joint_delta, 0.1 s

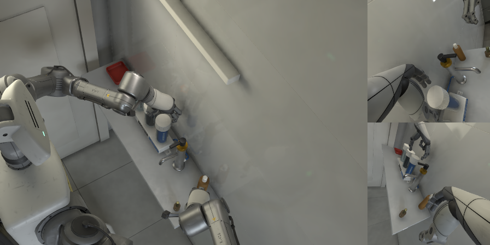R joints 69 76 -93 125 -133 33 -134, 463 -209 183, 0 0 -100, 76 65 0, 60, tips 12 13 134, 26 88 135, 7 89 135, -11 43 71. L joints 25 36 -39 129 26 -86 23, 551 140 207, 7 12 -99, -81 59 1, 69, tips 12 -8 134, 26 -94 135, 7 -92 136, -11 -46 65. Torso joints 876. Base. Camera 81 -547 1600, 33 39 -86, 85 -53 8

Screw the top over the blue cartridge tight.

R500500500500500500500501t500500500m500500500r500500500 L501485464521401435550499t500499500i500501500m500500500r501501505 B500500500
